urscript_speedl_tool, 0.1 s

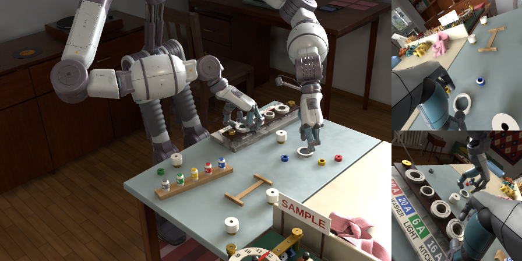R 114 845 1436, 0 100 -1, 89 -1 -45, 30, tips 24 23 135, 24 93 136, 9 55 79. L 319 858 1335, 0 100 -1, -5 1 100, 36, tips 23 -20 140, 23 -96 141, 9 -55 93. Base. Camera 1673, -3 51 86, 100 6 0

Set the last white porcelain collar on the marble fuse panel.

speedl(in_tool([0.000, 0.000, 0.000, 0.00, 0.00, 0.00]), a=5) # right
rq_move(223) # right
set_thumb([0.000, 0.000, 0.000]) # right
set_index([0.000, 0.000, 0.000]) # right
set_middle([0.000, 0.000, 0.000]) # right
speedl(in_tool([-0.009, -0.006, 0.068, 0.00, 0.00, 0.00]), a=5) # left
rq_move(177) # left
set_thumb([0.000, 0.000, 0.000]) # left
set_index([0.000, 0.000, 0.000]) # left
set_middle([0.000, 0.000, 0.000]) # left
set_base([0.000, 0.000, 0.00])
